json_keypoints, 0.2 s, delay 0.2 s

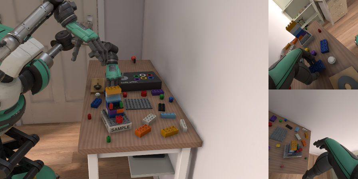R 536 -2 285, 0 0 -100, 100 0 0, 96, tips 15 -12 123, 21 106 124, 4 106 125, -13 107 122, -28 104 102. L 536 264 36, 1 0 -100, -33 94 0, 26, tips 15 -25 124, 23 -66 125, 6 -66 125, -10 -40 59, -21 -40 54. Base. Camera 823 -735 537, -15 89 -43, 98 18 4
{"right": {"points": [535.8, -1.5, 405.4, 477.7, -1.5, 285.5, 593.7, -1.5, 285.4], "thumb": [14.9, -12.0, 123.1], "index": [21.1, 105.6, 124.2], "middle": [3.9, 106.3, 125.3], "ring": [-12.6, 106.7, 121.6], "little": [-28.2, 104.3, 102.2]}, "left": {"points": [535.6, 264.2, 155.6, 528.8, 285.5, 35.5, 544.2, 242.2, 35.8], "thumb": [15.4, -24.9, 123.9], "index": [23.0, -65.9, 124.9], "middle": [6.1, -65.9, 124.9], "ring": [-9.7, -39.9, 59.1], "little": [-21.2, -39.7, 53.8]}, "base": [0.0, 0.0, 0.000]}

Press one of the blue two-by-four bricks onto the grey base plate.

{"right": {"points": [535.5, -1.5, 405.6, 477.4, -1.5, 285.6, 593.4, -1.5, 285.5]}, "left": {"points": [511.8, 292.9, 193.8, 504.2, 305.7, 73.7, 521.7, 279.8, 73.9], "thumb": [17.4, -50.1, 115.7], "index": [21.6, -53.7, 121.4], "middle": [5.6, -53.3, 120.0], "ring": [-9.7, -40.9, 57.5], "little": [-21.3, -41.1, 51.8]}}
